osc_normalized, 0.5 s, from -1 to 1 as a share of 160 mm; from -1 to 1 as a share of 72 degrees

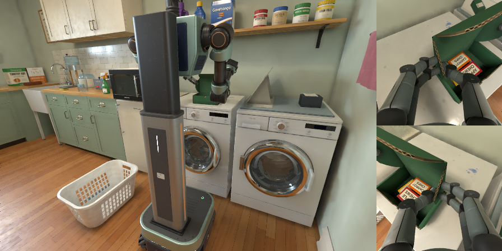R 628 -103 1013, 64 45 -62, 60 -80 5, 0, tips 0 -10 145, 12 10 147, -12 4 145. L 629 117 1013, 64 -45 -62, -61 -79 -5, 0, tips 0 10 146, 12 -10 147, -12 -4 145. Base. Camera -800 -469 1195, 85 40 -35, 42 -91 -3

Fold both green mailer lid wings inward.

[-0.064, 0.084, -0.004, -0.004, -0.001, 0.074, 0.81, 0.000, -0.070, 0.007, 0.000, 0.071, 0.006, 0.000, 0.075, 0.008, -0.065, -0.085, -0.007, 0.002, -0.001, -0.077, 0.82, 0.000, 0.076, 0.007, 0.000, -0.075, 0.002, 0.000, -0.069, 0.005, 0.000, 0.000, 0.000]
